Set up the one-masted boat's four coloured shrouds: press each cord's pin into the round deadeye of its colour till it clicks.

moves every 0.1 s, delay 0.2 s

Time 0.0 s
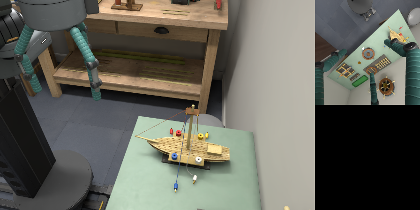C543 R456578355500600499520501598128e414514396

hold
B505500500
B518500500
B534500500
B545500500
B547500500
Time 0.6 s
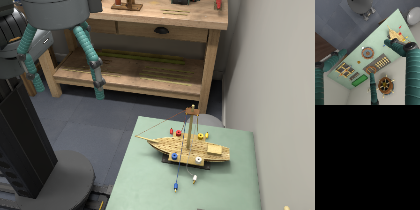C543 R459577354501600499520501598128e417514396

B539500500
B522500500
hold
hold
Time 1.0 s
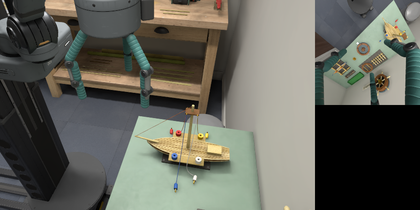C543 R480579350500600500520501598128e436514392

hold
hold
hold
hold
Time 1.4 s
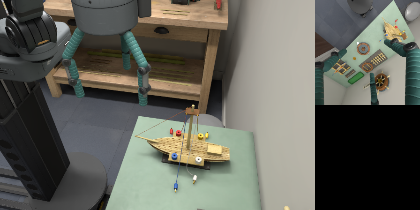C543 R478578351500600499520501598128e437514392

hold
hold
hold
hold
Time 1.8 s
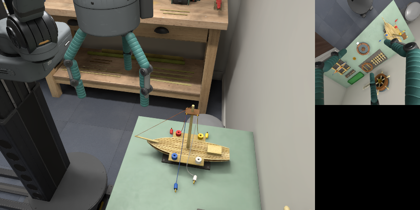C543 R479578351500600499520501598128e437514392

R500502500
R500508500e500508500
R500514500e500516500
R500520500e500520500
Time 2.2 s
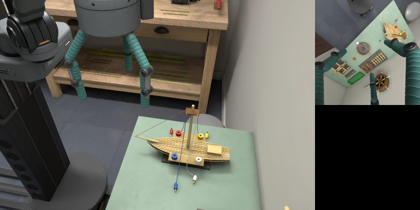C543 R479578351500600499520501598128e437514392

R500524500e499520501
R500525500e499520501
R500522500e500520500
R500520500e500520500
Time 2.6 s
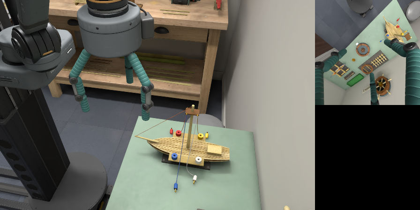C543 R479589351500600499520500598128e437522392

R500520500e500520500
R500520500e500520500
R500520500e500520500
R500520500e500520500
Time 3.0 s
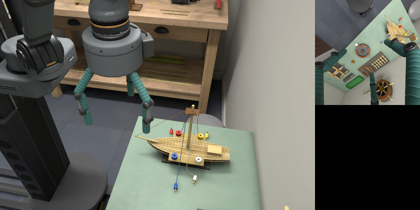C543 R479598351500600499520501598128e437531392

R500519500e500520500
R500520500e500520500
R500520500e500520500
R500519500e500520500
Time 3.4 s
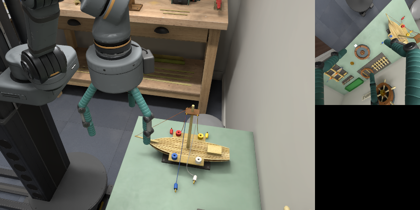C543 R479607351500600499520501598128e437540392

R500518500e500520500
R500516500e500520500
R500511500e501517499
Re500509499
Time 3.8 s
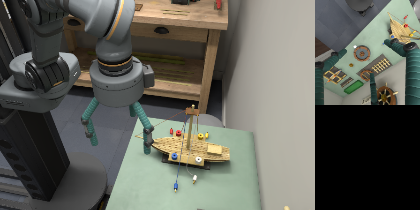C543 R479615351500600499520501598128e437549392

hold
hold
hold
hold
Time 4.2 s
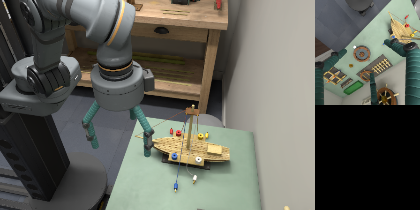C543 R479617351500600499520501598128e437553392

R508501521500494500487
R516500542500488500474
R521499552500486500500
R520500551500486500464
R519501549500486500500
